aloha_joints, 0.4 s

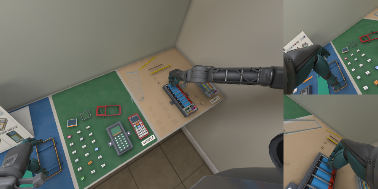R joints 12 75 -50 112 23 -38 62, 449 -374 860, 1 0 -100, 100 0 1, 0, tips 15 38 123, 17 52 124, 6 43 72, -10 40 64. L joints -31 46 9 142 26 -71 32, 368 311 980, 0 1 -100, -100 0 0, 96, tips 15 12 123, 21 -106 124, 4 -106 125, -13 -107 122. Torso joints 453. Base. Camera 184 50 1499, 39 -30 -87, -51 -86 7
[-0.536, 0.806, 0.157, 2.475, 0.449, -1.233, 0.556, 1.00, 0.015, 0.012, 0.123, 0.021, -0.106, 0.124, 0.004, -0.106, 0.125, -0.013, -0.107, 0.122, 0.215, 1.301, -0.870, 1.950, 0.397, -0.668, 1.075, 0.00, 0.015, 0.038, 0.123, 0.017, 0.052, 0.124, 0.006, 0.043, 0.072, -0.010, 0.040, 0.064, 0.453, 0.000, 0.000, 0.000]

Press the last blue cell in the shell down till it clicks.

[-0.543, 0.807, 0.167, 2.478, 0.456, -1.234, 0.553, 1.00, 0.015, 0.012, 0.123, 0.021, -0.106, 0.124, 0.004, -0.106, 0.125, -0.013, -0.107, 0.122, 0.207, 1.288, -0.877, 1.938, 0.386, -0.666, 1.078, 0.00, 0.016, 0.044, 0.122, 0.018, 0.049, 0.123, 0.006, 0.043, 0.071, -0.010, 0.041, 0.063, 0.452, 0.000, 0.000, 0.000]
